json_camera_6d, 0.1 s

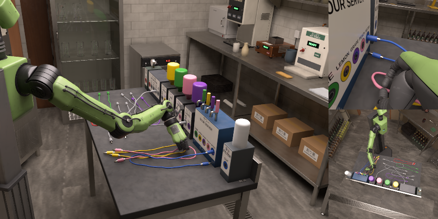R 109 187 1542, 38 78 50, 22 45 -86, 0, tips 17 36 107, 19 53 108, 7 43 68, -10 42 60. Base. Camera 845, 4 -90 -42
{"arm": {"position": [0.109, 0.187, 1.542], "rotation": [0.899, -0.438, 0.002, 0.221, 0.451, -0.865], "gripper": 0.000, "thumb": [0.017, 0.036, 0.107], "index": [0.019, 0.053, 0.108], "middle": [0.007, 0.043, 0.068], "ring": [-0.010, 0.042, 0.060]}, "base": [0.000, 0.000, 0.000]}

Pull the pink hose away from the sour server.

{"arm": {"position": [0.097, 0.180, 1.554], "rotation": [0.903, -0.429, 0.004, 0.228, 0.472, -0.852], "gripper": 0.000, "thumb": [0.018, 0.040, 0.104], "index": [0.019, 0.049, 0.106], "middle": [0.006, 0.043, 0.067], "ring": [-0.010, 0.042, 0.060]}, "base": [0.000, 0.000, 0.000]}
